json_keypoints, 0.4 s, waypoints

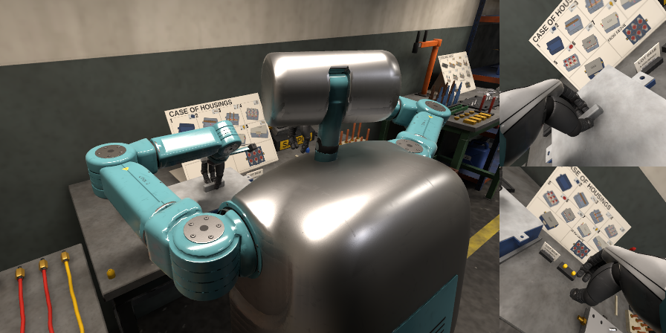R 469 -303 1030, 0 0 -100, 100 0 0, 26, tips 15 27 124, 21 67 125, 4 67 125. L 520 -3 966, 1 -1 -100, -100 -1 -1, 8, tips 15 -34 124, 21 -57 125, 4 -58 125. Base. Camera -226 375 1463, 73 -50 -47, -57 -82 0
{"right": {"points": [469.1, -303.7, 1150.4, 446.3, -303.1, 1030.4, 492.0, -303.1, 1030.4], "thumb": [14.8, 26.5, 124.2], "index": [21.1, 66.9, 125.2], "middle": [3.8, 67.5, 125.1]}, "left": {"points": [519.0, -1.7, 1085.8, 506.2, -2.8, 965.6, 534.5, -2.4, 965.9], "thumb": [15.0, -34.1, 123.7], "index": [21.0, -57.0, 125.0], "middle": [3.7, -57.9, 124.7]}, "base": [0.0, 0.0, 0.000]}

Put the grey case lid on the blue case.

{"right": {"points": [469.7, -303.8, 1149.9, 446.8, -303.2, 1029.9, 492.4, -303.2, 1029.9], "thumb": [14.9, 26.6, 124.4], "index": [21.1, 67.0, 125.2], "middle": [3.9, 67.6, 125.0]}, "left": {"points": [519.7, -1.5, 1097.4, 510.6, -2.4, 977.4, 530.6, -2.1, 977.5], "thumb": [17.4, -56.5, 114.7], "index": [20.1, -42.5, 118.9], "middle": [4.2, -51.3, 121.6]}, "base": [0.1, 0.0, 0.000]}
